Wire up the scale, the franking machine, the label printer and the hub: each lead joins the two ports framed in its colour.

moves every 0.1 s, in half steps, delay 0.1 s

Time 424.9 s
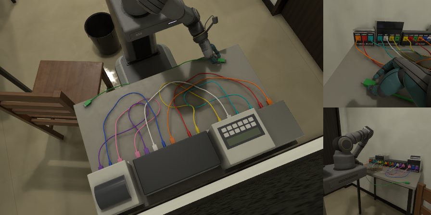C569 R551738392567574494491500400010t513523604i513556605m505536562e487642389

hold
hold
hold
Rt499504500i500494500
hold
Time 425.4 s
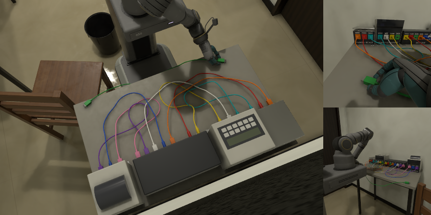C569 R551739392567574493491500400010t513524604i513556606m505536562e487643389

Rt499504500i500493500
Rt499501500i500497499
Rt500505499i501493498m500500499
Rt500509497i501490496m500500497
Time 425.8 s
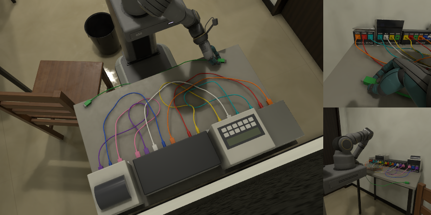C569 R551739392567574493491499400006t513525605i513552606m505536562e487643389

Rt500511496i502488496
Ri502489496m500500497
Rt500511497m500500497
hold
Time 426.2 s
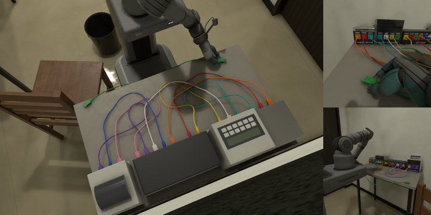C569 R551739392567574494491500400005t514526604i513551605m505537558e487643389

hold
R501492494500502500500t500515495i502486495m500500497
R504480486500504500500t502524491i504477490
R508460475500510500500t503526489i505475488e481474505
R511442463500514500500t502519493i503482493m500500498e476458513
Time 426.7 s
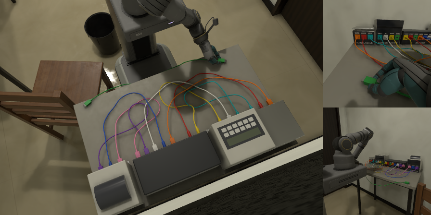C569 R551738391567574493490500401004t513527604i513550605m505537555e487642389

R514428445500524500500t501514495i502486495e475448519
R516422430500532500500m500501498e478446523
R514432417500538500500e485462518
R511450411500542500500e497484510
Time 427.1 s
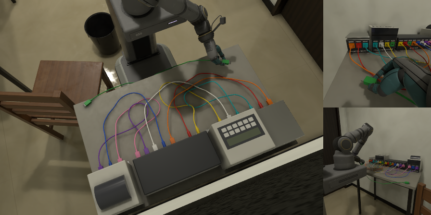C569 R554725381565574483474500403005t513527604i513551605m505537553e482632393

R507470406500544500500
R503484406500544502500
R499492407500544502500
R495496408500544502500
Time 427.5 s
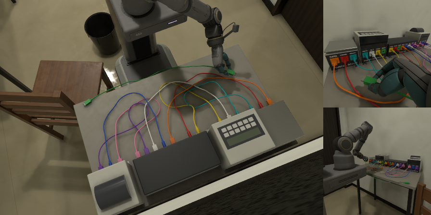C569 R555720363557575466450500414005t513527604i513551605m505538553e484634393

R485498411500544500500
R468502411500544500500
R446506411500544500500e492528483
R430512413500542500500
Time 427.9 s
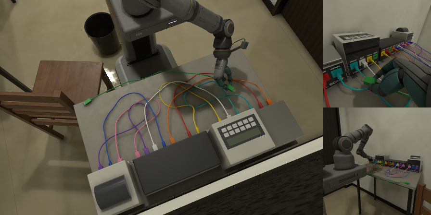C569 R551720347546575452428500430005t513527604i513551605m505538553e486639391

R419518414502542500500
R421524414502540500500
R439528420500536500500
R458528427500530502500
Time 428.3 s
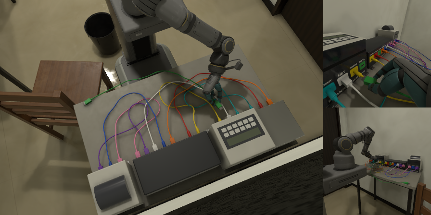C569 R539723333534576444415500448005t513527604i513551605m505538553e483642388

R480524445500522500500t502515495i503484494
R490518460500514500500t502514496i503486495
R497510479500508500500
hold
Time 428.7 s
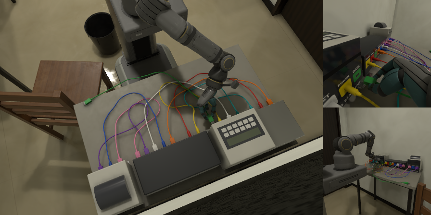C569 R534728322524576440407500462005t513527604i514551606m505538553e486650386

hold
hold
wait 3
R498498502
hold
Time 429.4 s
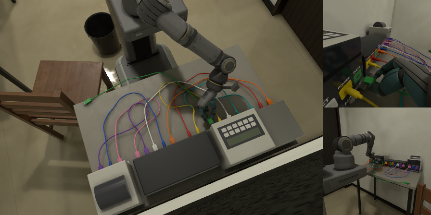C569 R533728321524576439407500463005t513527604i515551606m505538553e486651386

hold
hold
Ri501486495
R499500496500504498500t502513496i500487496
R499502490499506496500t502512496i500488496
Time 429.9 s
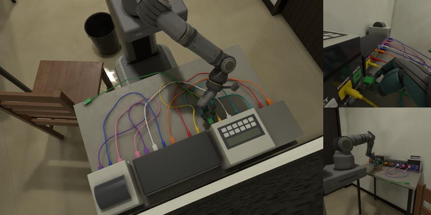C569 R533728321523576439407500464005t513527604i514551606m505538553e486651386

R500502488499508494500t502511497
R502500486i502489496
R504498486t502510497
R504498486
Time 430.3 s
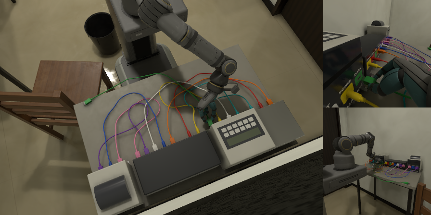C569 R534728319523575438406502467005t514526604i513551606m505538552e487652386

R504500488t501511497
R501500490
R503500490
R498500500t501513496i502488496
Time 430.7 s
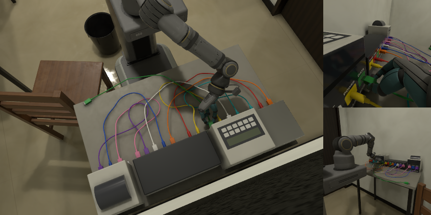C569 R534729318523575438406502467005t514526605i513551605m505538553e488654386

Rt501514496i502487496
hold
hold
hold
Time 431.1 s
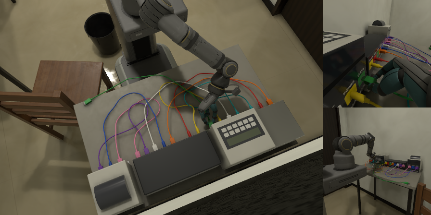C569 R534729318523575438406502467005t514527604i513551606m505538552e487653386

hold
R498498500t501510497i502489497
R498496500500498500500
R498496500500496500500
R498498498
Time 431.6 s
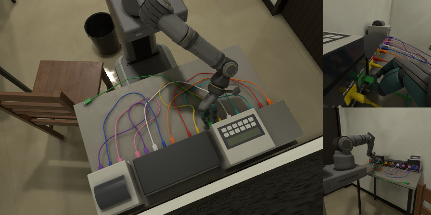C569 R534728318523575438406502467005t514527604i513552606m505538552e487653386

R501498494
R501498492
R503500490i502488496
R498500500t502513496i502486495
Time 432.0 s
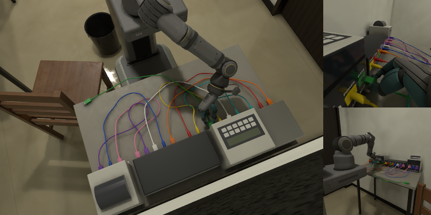C569 R534728318524575439406502465005t513527604i513552606m505538552e487653386

hold
hold
hold
hold
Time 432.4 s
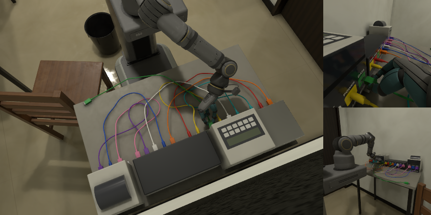C569 R534728318524575439406502465005t513527604i513551606m505538552e487652386

hold
Rt502510497i502490497
hold
Rt501510497
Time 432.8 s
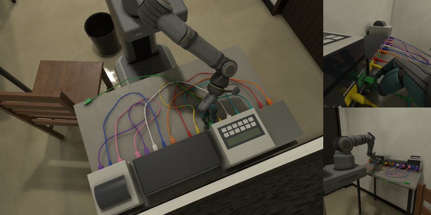C569 R534728318524575439406502465005t514527605i513551606m505538552e487652386

hold
hold
hold
hold
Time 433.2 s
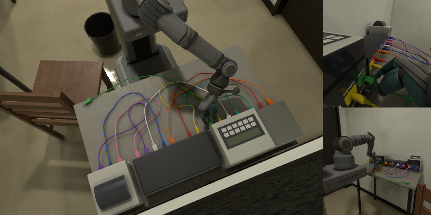C569 R534728318524575439406502465005t514527604i514551606m505538552e487652386

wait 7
R500500500500498500500
R500500502500496500500
R499500504
R500498502500496498500
R500498498
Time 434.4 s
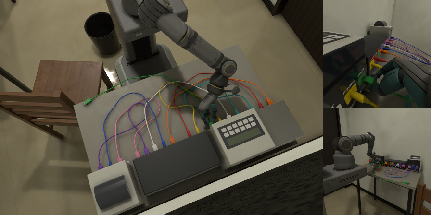C569 R534728318525575439407502464005t514527604i514551606m505538552e486652386

R501498494
R501500492
R503500492
R503500492t503512496i502487495
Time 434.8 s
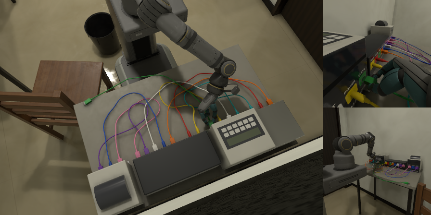C569 R535728318527575439407503463005t513527604i514551606m505538552e486652386

R498500500t503515495i502484494
hold
hold
hold
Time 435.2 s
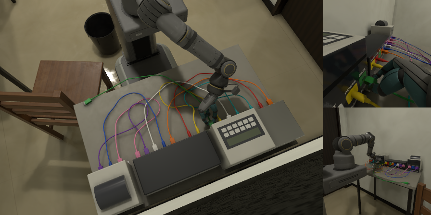C569 R535728318527575439407503463005t513527604i513551606m505538552e486652386

hold
hold
R500496498t503512496i502488496
R502494498t503514495i502486495
R500496498
